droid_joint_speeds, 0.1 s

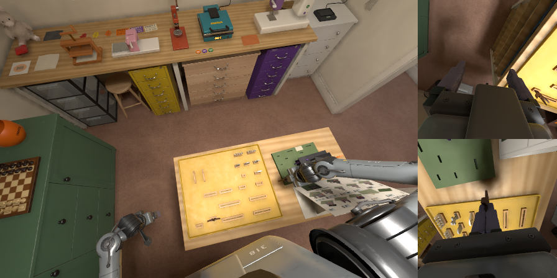R joints -23 79 -45 103 -23 -22 8, 135 -472 163, 0 0 -100, -99 13 0, 5. L joints -25 19 3 103 -58 -67 65, 241 300 158, 0 0 -100, 7 -100 0, 93. Torso joints 724. Base. Head -23 69. Camera 212 -22 1051, 33 -14 -93, -39 -92 0

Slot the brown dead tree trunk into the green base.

[0.09, -0.12, 0.01, -0.75, -0.03, 0.58, -0.31, 1.00, 0.00, 0.00, 0.00, 0.00, 0.00, 0.00, 0.00, 0.01, 0.000, 0.000, 0.000, 0.00, 0.00, 0.00]
